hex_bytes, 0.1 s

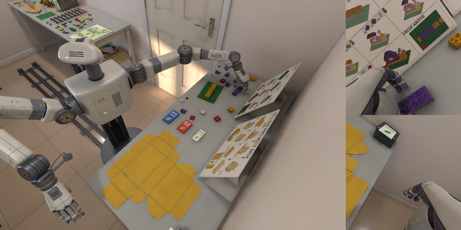R -420 800 190, 0 100 0, 66 0 -75, 96, tips 15 -12 123, 21 106 124, 4 106 125, -13 107 122, -28 104 102. L 446 888 952, 0 100 0, -69 0 72, 47, tips 15 -16 124, 24 -77 125, 6 -78 126, -10 -40 67, -22 -39 60. Base. Camera 930, -2 78 63, 100 2 0

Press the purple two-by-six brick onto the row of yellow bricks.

8008008008008008000008008008008008008008008008008008008008008008007FE80483A8008008008837FF7DF8007FF821800800828800800800800800800800800800800
